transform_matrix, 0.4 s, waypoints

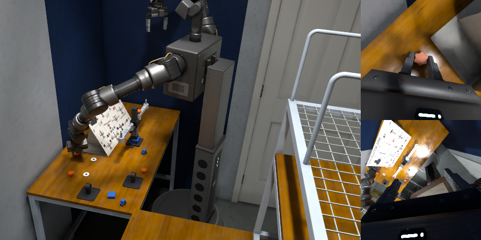R 330 -80 1481, 0 0 -100, -40 -92 0, 110. L 539 433 825, 33 -27 -90, -63 -78 0, 32. Base. Camera -619 1626 2013, 35 -79 -50, -89 -44 7
right matrix: 0.915 -0.403 0.000 0.330 -0.403 -0.915 0.003 -0.080 -0.001 -0.003 -1.000 1.481; gripper: 0.110
left matrix: 0.702 -0.630 0.331 0.539 -0.570 -0.776 -0.268 0.433 0.427 0.000 -0.904 0.825; gripper: 0.032
base: 0.000 0.000 0.000

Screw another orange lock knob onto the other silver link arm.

right matrix: 0.915 -0.403 0.001 0.330 -0.403 -0.915 0.003 -0.080 -0.001 -0.003 -1.000 1.481
left matrix: 0.827 -0.475 0.300 0.510 -0.428 -0.879 -0.211 0.425 0.364 0.046 -0.930 0.888; gripper: 0.000
